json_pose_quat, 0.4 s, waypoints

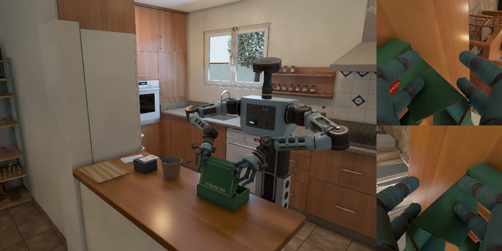R 541 -87 1104, 70 30 -65, -59 -26 -76, 45, tips 18 -30 132, 19 31 131, -19 28 130, -19 -31 131. L 532 147 1106, 72 -23 -65, 62 -21 76, 44, tips 19 30 131, 19 -30 131, -19 -27 131, -19 31 131. Base. Camera 1469 780 1627, -68 -70 -23, -72 69 -1
{"right": {"position": [0.541, -0.087, 1.104], "rotation": [0.350, -0.760, 0.497, -0.230], "gripper": 0.045, "thumb": [0.018, -0.030, 0.132], "index": [0.019, 0.031, 0.131], "middle": [-0.019, 0.028, 0.130], "ring": [-0.019, -0.031, 0.131]}, "left": {"position": [0.532, 0.147, 1.106], "rotation": [0.334, 0.737, 0.532, 0.248], "gripper": 0.044, "thumb": [0.019, 0.030, 0.131], "index": [0.019, -0.030, 0.131], "middle": [-0.019, -0.027, 0.131], "ring": [-0.019, 0.031, 0.131]}, "base": [0.000, 0.000, 0.000]}

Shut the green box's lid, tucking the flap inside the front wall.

{"right": {"position": [0.510, -0.088, 1.070], "rotation": [0.372, -0.751, 0.489, -0.243], "gripper": 0.046, "index": [0.019, 0.030, 0.131], "middle": [-0.019, 0.030, 0.131], "ring": [-0.019, -0.030, 0.130]}, "left": {"position": [0.500, 0.145, 1.072], "rotation": [0.359, 0.726, 0.526, 0.260], "middle": [-0.019, -0.031, 0.131]}}
